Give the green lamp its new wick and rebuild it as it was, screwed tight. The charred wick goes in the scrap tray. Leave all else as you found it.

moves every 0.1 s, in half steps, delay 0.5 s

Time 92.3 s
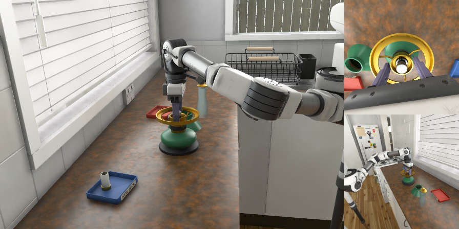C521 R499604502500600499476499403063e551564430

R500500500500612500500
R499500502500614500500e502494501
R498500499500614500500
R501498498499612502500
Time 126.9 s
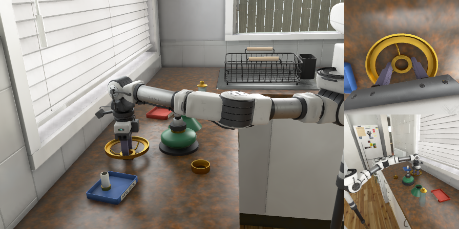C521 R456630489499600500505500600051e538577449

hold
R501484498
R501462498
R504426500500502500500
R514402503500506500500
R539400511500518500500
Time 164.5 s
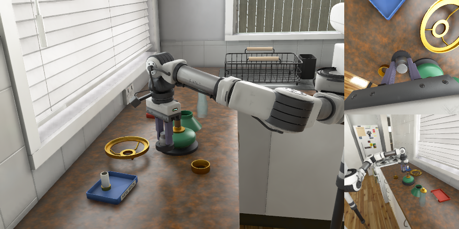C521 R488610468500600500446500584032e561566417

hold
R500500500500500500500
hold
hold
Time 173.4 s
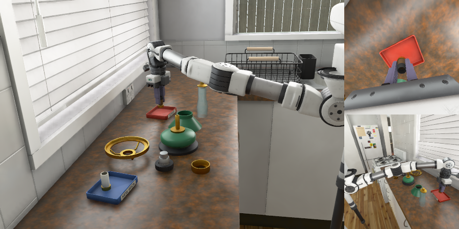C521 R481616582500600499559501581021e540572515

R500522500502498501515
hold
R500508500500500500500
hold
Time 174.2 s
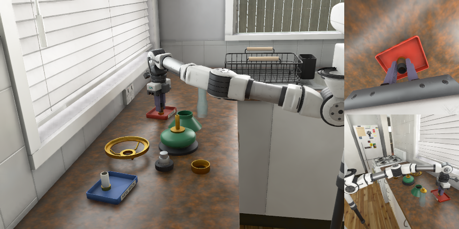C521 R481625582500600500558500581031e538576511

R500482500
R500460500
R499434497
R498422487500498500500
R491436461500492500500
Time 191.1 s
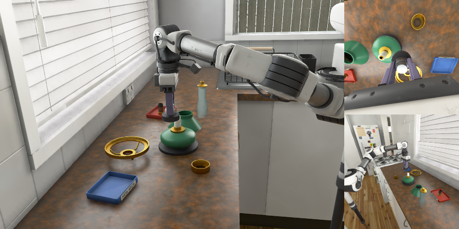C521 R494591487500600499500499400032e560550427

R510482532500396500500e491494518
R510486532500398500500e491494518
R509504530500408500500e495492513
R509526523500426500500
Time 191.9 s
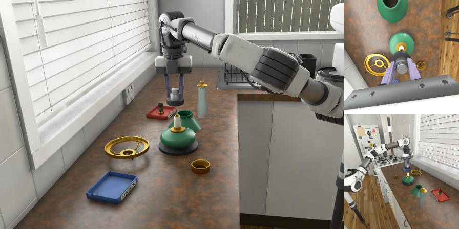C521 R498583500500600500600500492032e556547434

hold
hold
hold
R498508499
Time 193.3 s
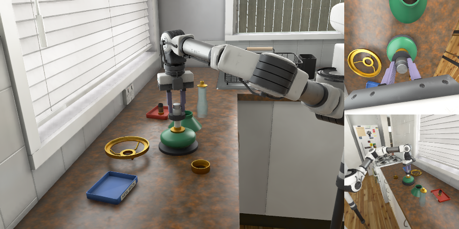C521 R498598502500600500598500519032e555550433

R500516500
R500510500
hold
hold
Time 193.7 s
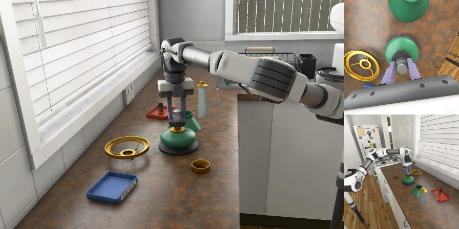C521 R498604502500600500598500519032e555552432

R500504500497500501533
hold
hold
hold
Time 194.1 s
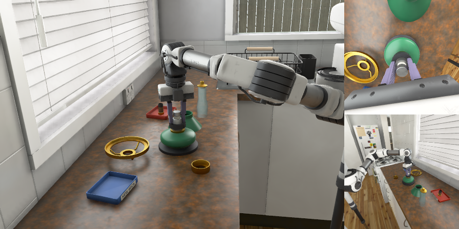C521 R498607502500600500598500519032e555553431

hold
hold
hold
hold
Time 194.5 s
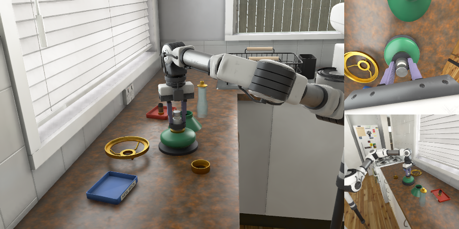C521 R499607502500600499598500519042e555553431

R498506499
R498514499
R500518500
R500516500
hold
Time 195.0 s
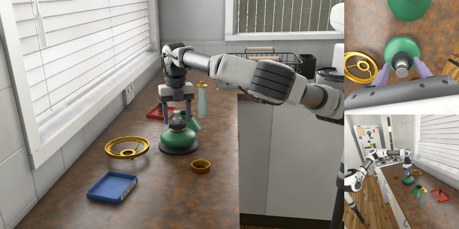C521 R499607502500600499598500519065e555553431

hold
R500500500500500500477
hold
hold
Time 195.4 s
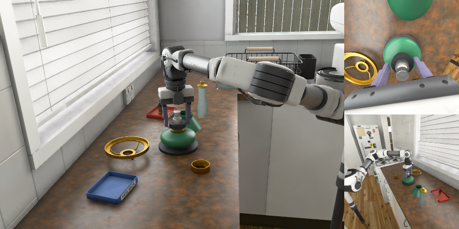C521 R498610502500600499598500519065e554554431

hold
hold
hold
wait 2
R500500500500522500500
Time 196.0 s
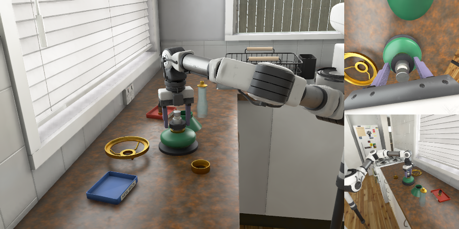C521 R498611502500600499598500519058e554555431

R500502500500548500500
R498502499502578501500e490530493
R498502499500598500500
R498502499500610500500
R498502499502614501500
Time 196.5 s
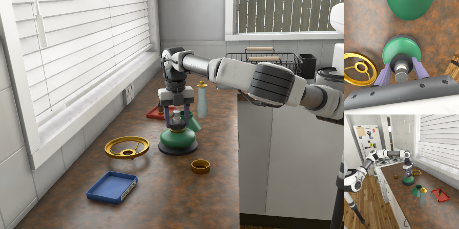C521 R499611502500600499598500517054e554555431

R498502499500614500500
R498500499500612500500
R498500499500612500500
R498500499500614500500
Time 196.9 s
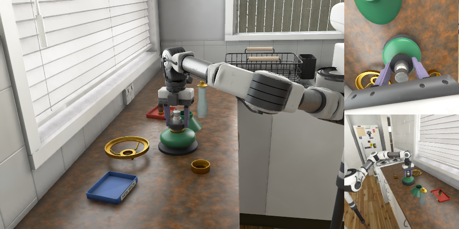C521 R499611502500600499591499459054e553559430

R497500501500614500500e498510499
R497500501500614500500e500500500
R497500501500614500500
R497500501500614500500
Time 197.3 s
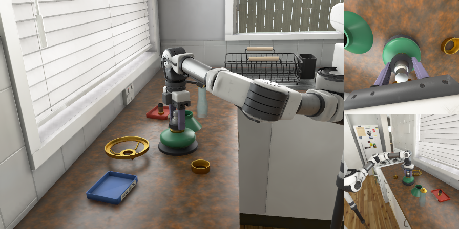C521 R499611502500600499533499406054e551564429

R497500501500614500500e502494501
R497500501500612500500
R499500502500612500500
R499500502500614500500e497506501
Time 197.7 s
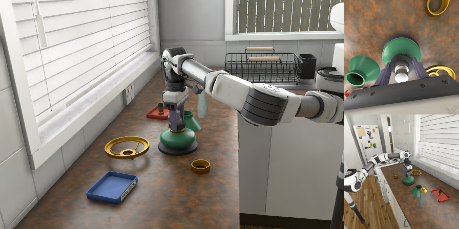C521 R499611502500600499453499412054e550567429

R499502502500614500500e504484500
R499500502500614500500
R499500502500614500500
R501500503500614500500e499500502
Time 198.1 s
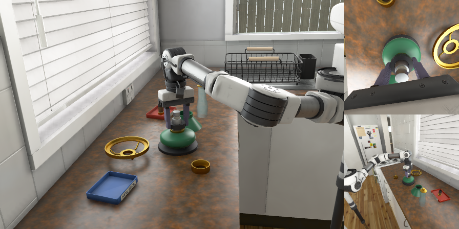C521 R499611502500600499404500473054e550567429

R501502503500614500500e502490501
R502502501500614500500
R502500501500614500500
R502502501500614500500e503494499
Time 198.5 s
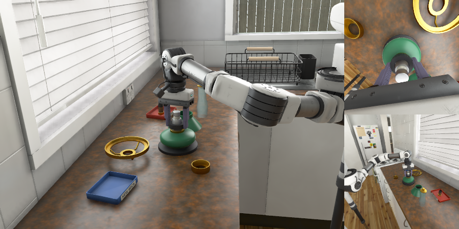C521 R498611502500600499415500552054e550567429

R502502501500612500500
R502500501500608500500
R501500498500590500500
R501500498500566500510
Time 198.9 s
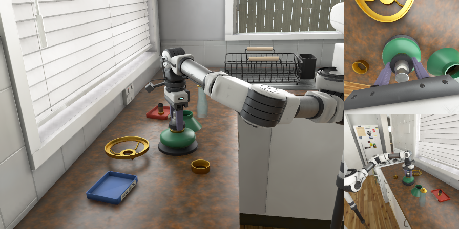C521 R498611502500600499480501598054e550568429

R501500498500536500509
hold
hold
hold
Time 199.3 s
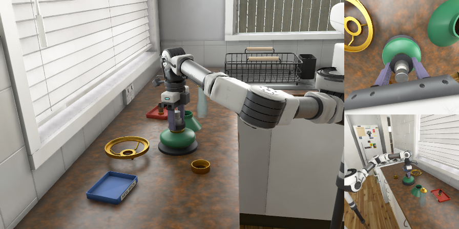C521 R498611502500600499556500583054e550569429

hold
hold
hold
R500500500500478500500e505486498
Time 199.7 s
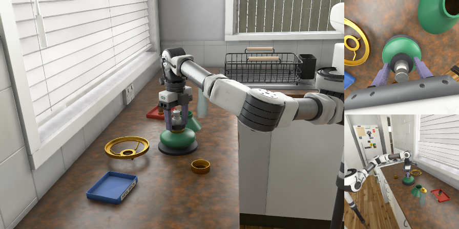C521 R498611502500600499573500568063e549570429

R500500500500452500500
R500498500500424500500
R499500502500406500500
R500500500500396500500
R502500501500392500500
R502500501500392500500
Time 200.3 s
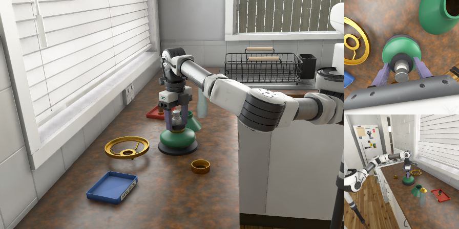C521 R498611502500600499569500573063e549569429

R500500500500392500500
R500500500500392500500
R500500500500392500500
R499500502500392500500
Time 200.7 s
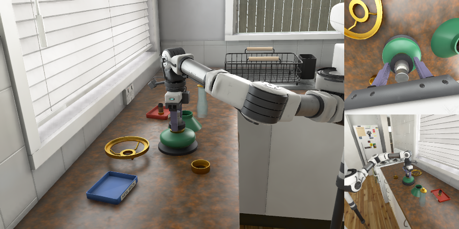C521 R498611502500600499513501599063e551565429

R500500500500392500500e504490500
R500500500502394501500e499504497
R500500500500394500500
R500500500500392500500e498504499
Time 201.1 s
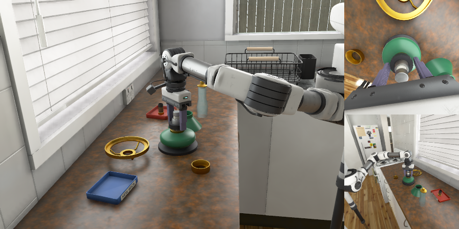C521 R498611502500600499439501579063e552560430

R500500500500392500500
R500500500500392500500e501502498
R500498500500392500500e498508499
R500500500500392500500
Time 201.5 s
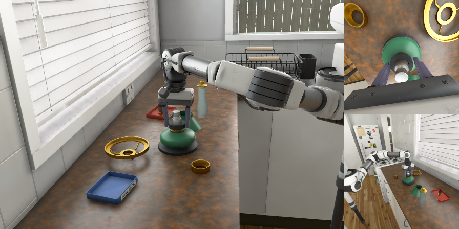C521 R498611502500600499401500514063e553557430

R500500500500392500500e504492500
R500500500500392500500e499504497
R500500500500392500500
R500500500500392500500e498504499
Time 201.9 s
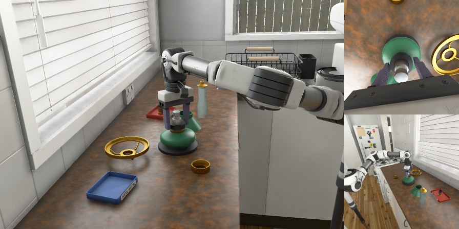C521 R498611502500600499420500440063e553557430

R500500500500392500500e498506499
R500502500500392500500
R500500500500392500500e498506499
R503498499500394500500
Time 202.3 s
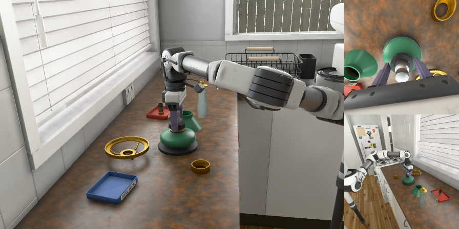C521 R498611502500600499485499401063e553557430

R500500500500394500500e504490502
R500500500500392500500e501494503
R500500500500396500500e497506501
R500502500500414500500
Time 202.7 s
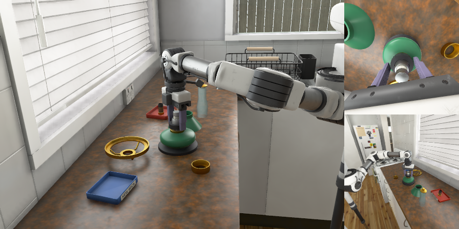C521 R498611502500600500559500420063e553557430

R500500500500436500500
R500498500500464500500
hold
hold
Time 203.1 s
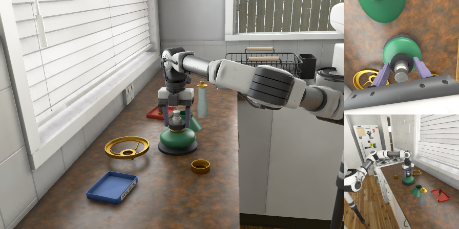C521 R499611502500600499599500484063e554556430

R500500500501500498479
hold
R500500500500500500500
hold
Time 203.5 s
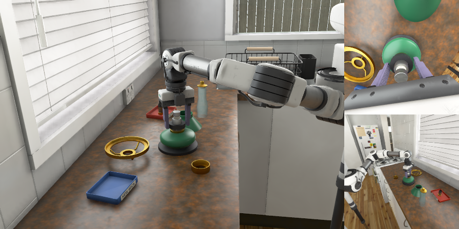C521 R498611502500600499595501532063e554555431

hold
hold
hold
hold
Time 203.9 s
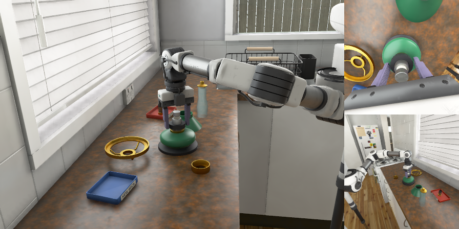C521 R498611502500600500595500533063e554555431

R500502500500522500500
R500502500500548500500
R500502500500576500500
R500502500500596500500
R500502500500606500500
